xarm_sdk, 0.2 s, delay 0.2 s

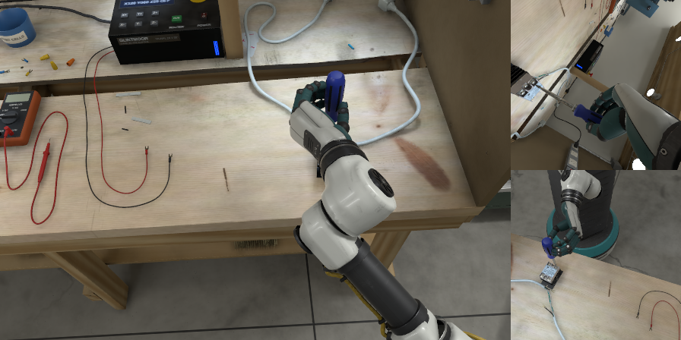R 525 -349 219, 29 -93 -22, 95 31 -8, 21, tips 15 27 125, 22 62 126, 3 63 126, -12 63 121, -27 59 109. Camera 275 58 770, 40 -36 -85, -73 -68 -6
arm.set_servo_cartesian([525.3, -349.4, 218.6, -160.7, 76.8, 126.9])
arm.set_gripper_position(187)
arm.move_thumb(15.3, 26.7, 124.5)
arm.move_index(21.6, 62.4, 125.7)
arm.move_middle(3.2, 63.3, 125.6)
arm.move_ring(-12.4, 62.8, 120.9)
arm.move_little(-26.9, 59.2, 109.0)

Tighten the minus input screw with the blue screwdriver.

arm.set_servo_cartesian([521.4, -351.1, 220.6, -161.7, 77.0, 154.6])
arm.set_gripper_position(56)
arm.move_thumb(17.0, 51.7, 116.4)
arm.move_index(20.5, 48.4, 121.0)
arm.move_middle(3.5, 58.5, 123.8)
arm.move_ring(-11.8, 59.3, 119.8)
arm.move_little(-27.2, 58.4, 109.4)
